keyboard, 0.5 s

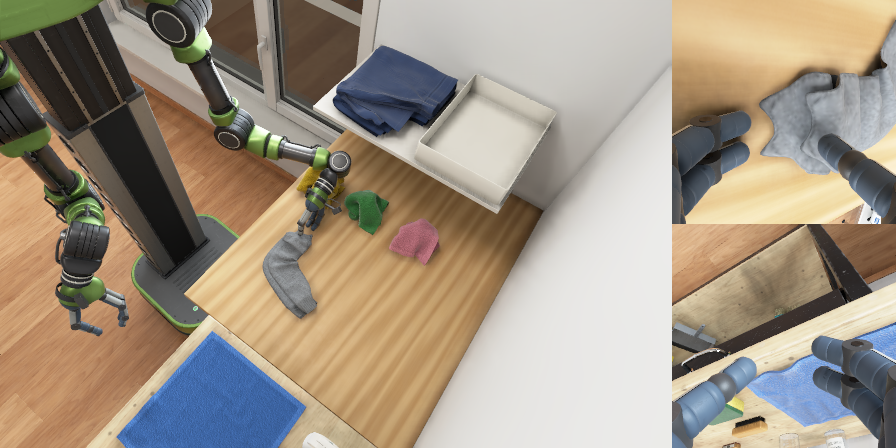R -485 1010 318, 24 91 -34, 86 -4 51, 37, tips 0 -27 146, 12 27 146, -12 27 146. L -35 1209 713, -29 86 -42, -50 -51 -70, 45, tips 0 32 145, 12 -30 147, -12 -31 147. Base. Camera 1241, 4 85 52, 100 -5 0

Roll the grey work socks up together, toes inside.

L> a5 f5 s7 i9 l6 z2
